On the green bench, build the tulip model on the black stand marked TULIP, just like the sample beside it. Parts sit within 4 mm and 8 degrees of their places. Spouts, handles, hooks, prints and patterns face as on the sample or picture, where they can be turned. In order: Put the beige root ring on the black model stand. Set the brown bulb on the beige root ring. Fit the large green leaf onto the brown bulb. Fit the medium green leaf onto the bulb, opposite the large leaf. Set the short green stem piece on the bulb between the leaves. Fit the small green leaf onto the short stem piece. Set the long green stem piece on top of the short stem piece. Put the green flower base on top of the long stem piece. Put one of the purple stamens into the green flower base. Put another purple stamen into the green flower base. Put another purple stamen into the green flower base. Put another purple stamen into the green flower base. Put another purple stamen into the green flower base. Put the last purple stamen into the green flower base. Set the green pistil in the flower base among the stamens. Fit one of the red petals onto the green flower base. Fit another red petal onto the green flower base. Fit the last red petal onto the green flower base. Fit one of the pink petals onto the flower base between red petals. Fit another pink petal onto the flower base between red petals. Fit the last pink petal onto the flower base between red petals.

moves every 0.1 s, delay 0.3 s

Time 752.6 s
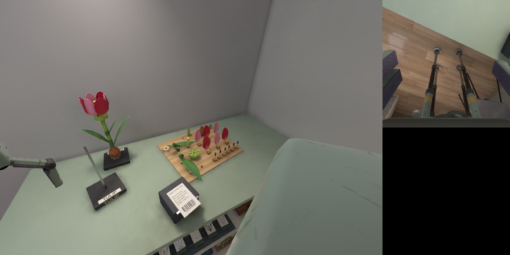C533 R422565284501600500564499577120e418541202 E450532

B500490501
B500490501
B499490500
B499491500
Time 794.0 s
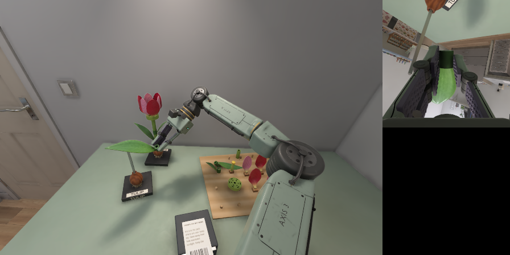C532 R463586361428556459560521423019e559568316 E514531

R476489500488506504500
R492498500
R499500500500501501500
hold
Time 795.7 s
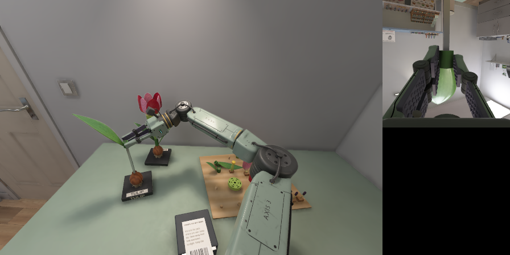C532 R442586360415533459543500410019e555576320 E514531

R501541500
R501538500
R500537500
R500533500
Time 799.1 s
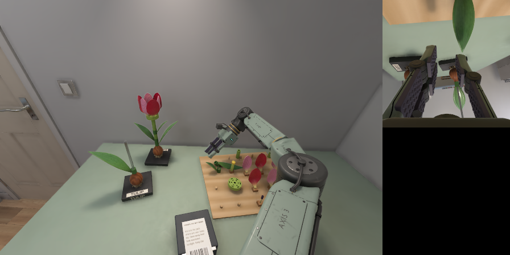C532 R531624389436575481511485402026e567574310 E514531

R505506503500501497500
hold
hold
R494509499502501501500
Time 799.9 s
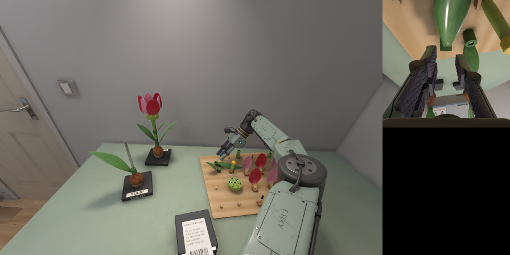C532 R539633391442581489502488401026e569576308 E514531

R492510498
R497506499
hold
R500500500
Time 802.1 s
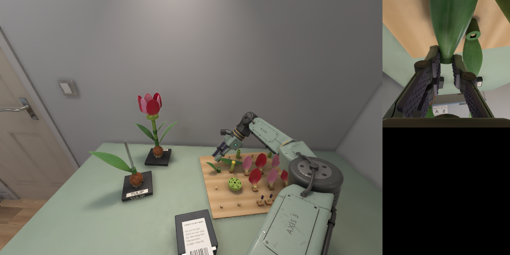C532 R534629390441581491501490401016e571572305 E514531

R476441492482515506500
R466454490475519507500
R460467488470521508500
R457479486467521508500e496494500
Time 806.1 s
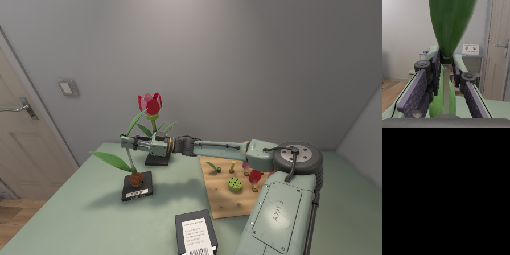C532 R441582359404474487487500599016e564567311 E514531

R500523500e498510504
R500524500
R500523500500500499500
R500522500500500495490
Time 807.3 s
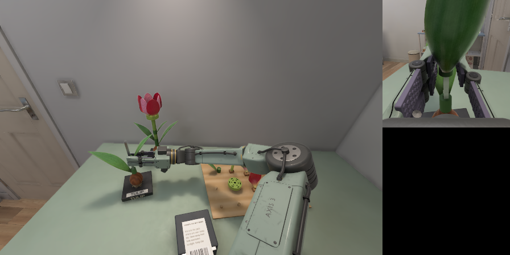C532 R441605359401492487487500599026e561568313 E514531

hold
hold
hold
R501502499497501498510
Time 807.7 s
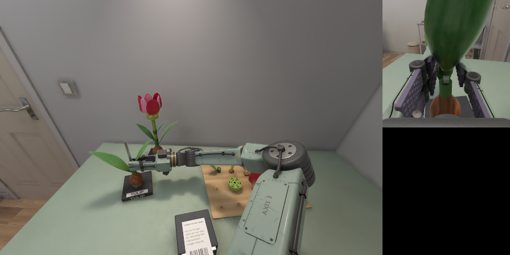C532 R441611359401497486486500599026e560568314 E514531

R500501499497501498503
R500502500
R500503500
R500506500500500500497
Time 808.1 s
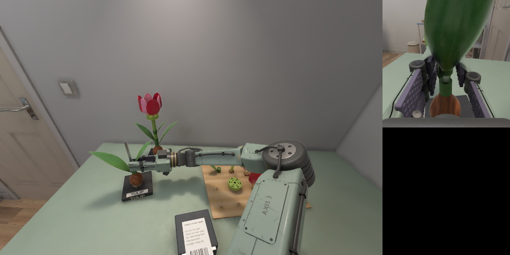C532 R441612359401498487487500599026e560568314 E514531

R500507500
R500507500500500500490
R500505500
hold
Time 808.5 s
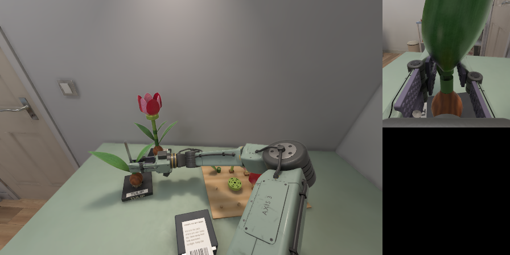C532 R441614359401499487487502599028e560569315 E514531

R500501500500500500510
hold
hold
R500500500500500500494
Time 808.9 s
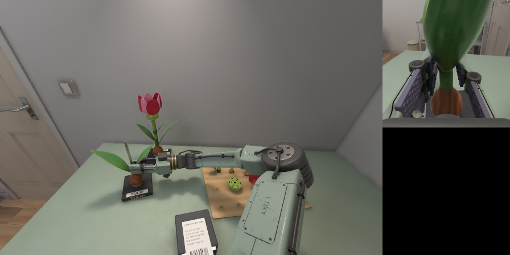C532 R441615359401499487487502599026e560570315 E514531

hold
hold
hold
hold
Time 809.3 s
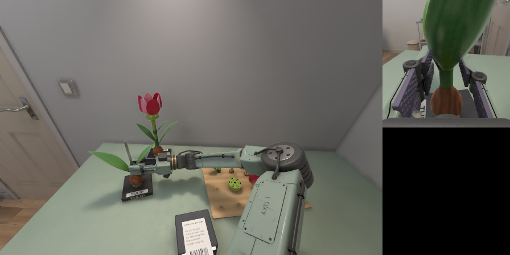C532 R442615359401499487487502599035e560570315 E514531

R500500500500500500508
hold
hold
hold
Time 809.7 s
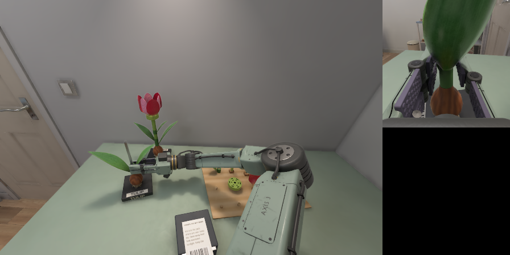C532 R442616359401499487487502599028e560570315 E514531

hold
hold
R518499502500500494500
R537498504501500489500
R551495504500500489500e521478474
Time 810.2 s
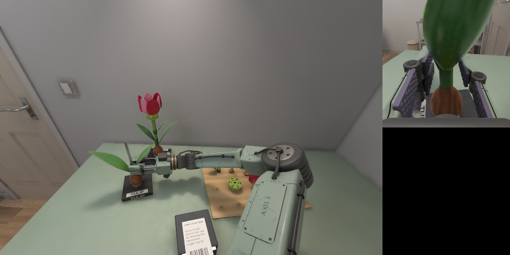C532 R442616359401499487487502599036e560570315 E514531

R556495505497501490497e528490469
R562497513493504487500e526492469
R564500521490506484500e519493475
R564503528488508482500e513494481
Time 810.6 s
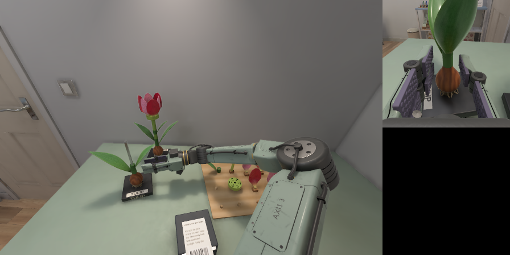C532 R458614360401512488488504599036e565561308 E514531

R563505531487509481500e506494489
R563506533487511481500e503496494
R563505535487513481500e500497498
R562506535488515481500e498498502
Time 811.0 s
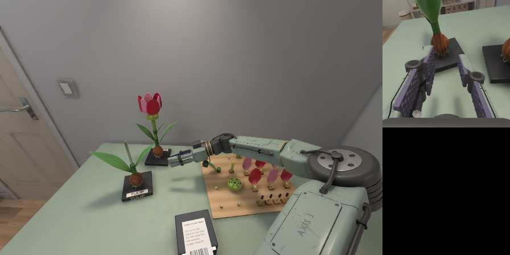C532 R485615370406533494501520598033e574558297 E514531

R561506533490515482500e496497503
R564506532491517482500e496498504
R566506529491519483500e496498505
R567506525492520483500e498500502
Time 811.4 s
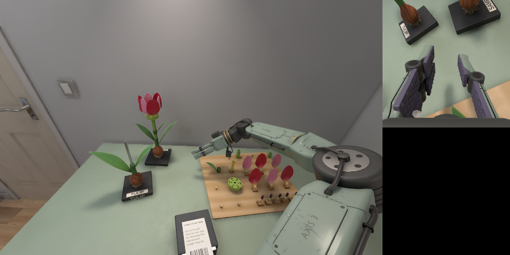C532 R511617384418557503527534590033e574557296 E514531

R569506521494521484500e498497501
R568506516496521485500e501498497
R570505512497522485500e502496496
R571506508498523486500e504497493
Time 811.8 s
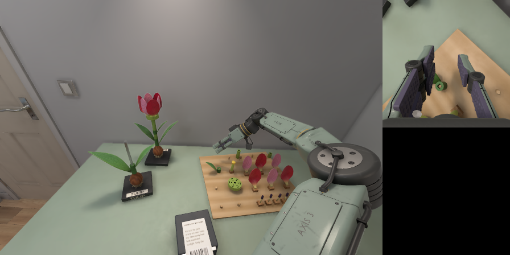C532 R540619395437576514558534574033e573557297 E514531

R572505505499523487500e506500492
R573506504501524488500
R572506504502524488500
R571508504503524489500
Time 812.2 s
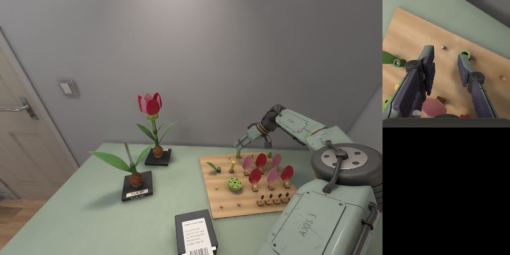C532 R570622399460588527584523550033e574556296 E514531

R566510505505522490500
R555517504505518492500
R539521503505514494500
R520515502503508497500
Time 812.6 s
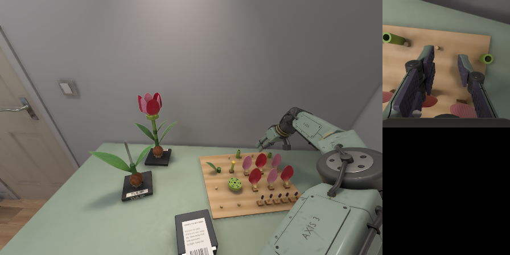C532 R600624401486591539598507518033e576556293 E514531

hold
hold
hold
hold
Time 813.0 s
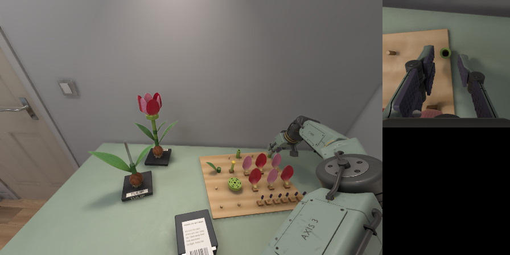C532 R615630402499589545600500501033e577560293 E514531

hold
R499513507
R498525513501500500500
R498528514
R500519510
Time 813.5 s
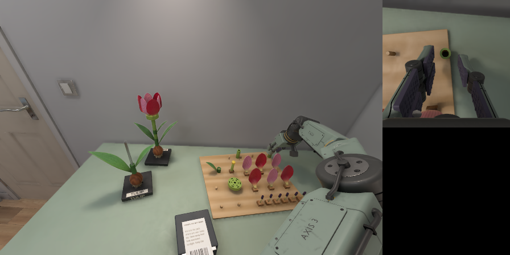C532 R615631402500589545600500501033e577561294 E514531

R500509505
hold
hold
hold
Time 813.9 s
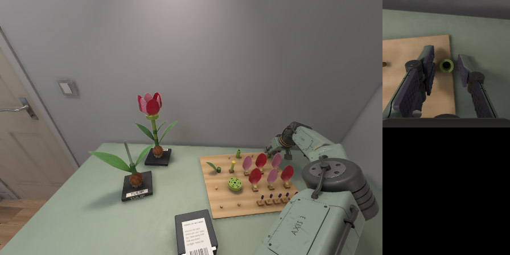C532 R614640406499589546600500501033e576568298 E514531

hold
R500500500500500500481
hold
hold
hold
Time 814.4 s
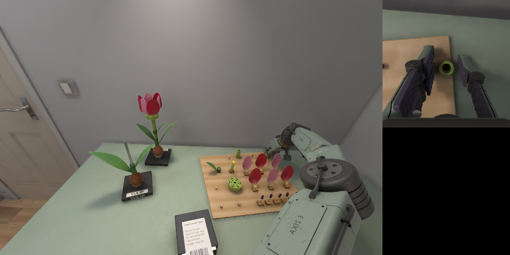C532 R614641407500589546600500501033e576569299 E514531

hold
hold
hold
hold
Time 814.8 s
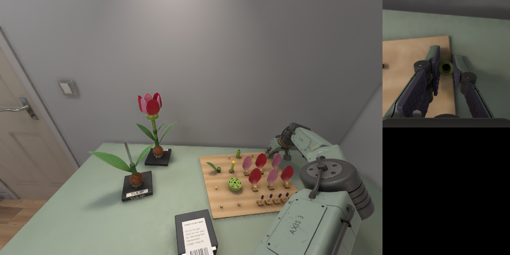C532 R614641407500589546600500501017e576569299 E514531

R500487500
R497473499500499500500
R484466495498495499500
R467467491497491498500
R452470487496487498500e501465480
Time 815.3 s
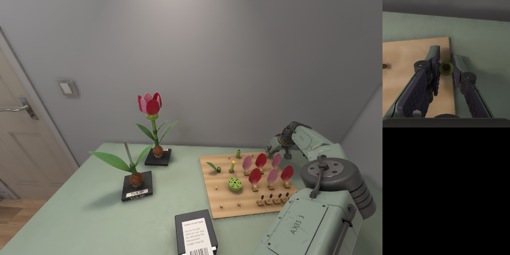C532 R613635407499589546600500502017e575565298 E514531

R444475484495485499500e500471480
R439477483495483499500e501477481
R439479483495483499500e502485483
R438479483496483499500e505493485
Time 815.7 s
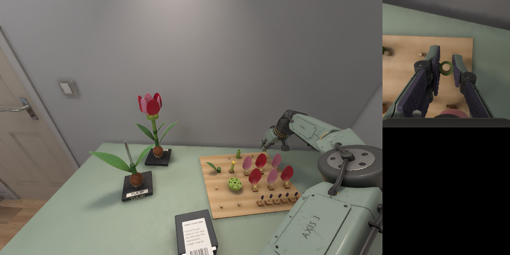C532 R598624403496591542599497516017e575554293 E514531

R438479483496483500500e507502490
R439479484497483500500e508508493
R438479484497482500500e505507497
R438479483497482501500e502506502
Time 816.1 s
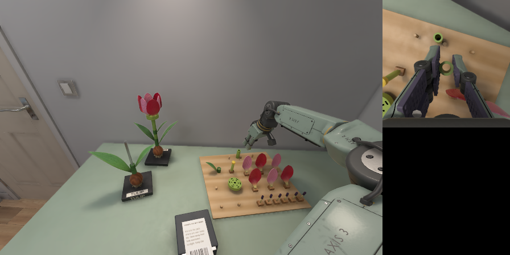C532 R572615395489593535592496539017e576546285 E514531

R438478483497483501500e498501505
R438479483498483501500e498505509
R438479484498482502500e496506513
R439479484498482502500e492501514
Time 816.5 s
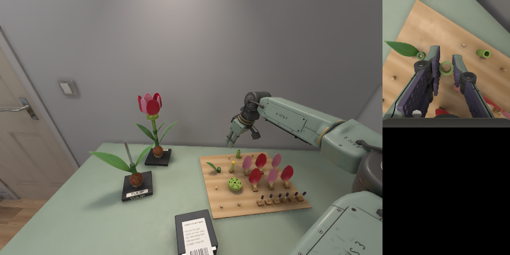C532 R542604387480594526577498564017e578548284 E514531

R438479484499483502500
R437479483499483503500
R438478483499483503500e487503521
R439478484500483503500e486510526
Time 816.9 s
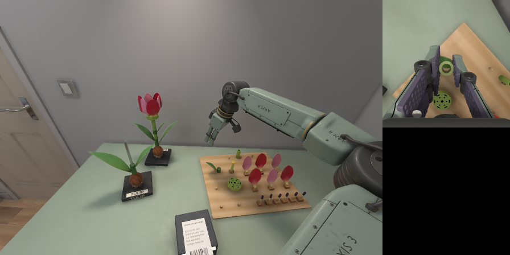C532 R519596381474595519560501580017e576549288 E514531

R439479484500483503500e483506525
R439479483501483504500
R438479483501483504500
R438480483501484504500
